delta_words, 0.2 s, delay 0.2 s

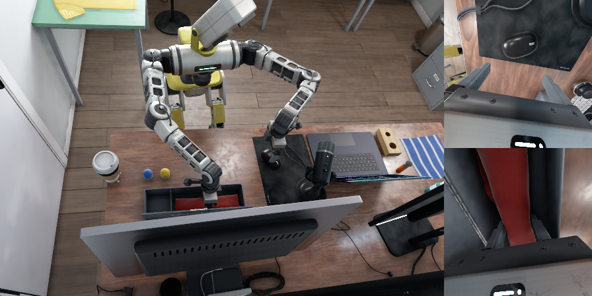R 90 1190 413, 2 98 -21, -11 21 97, 50. L 338 1084 633, 0 100 0, 10 0 -100, 110. Base. Camera 1216, 11 86 49, 99 -12 0

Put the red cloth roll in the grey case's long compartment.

R right 0 open 15 L right 0 B500500500
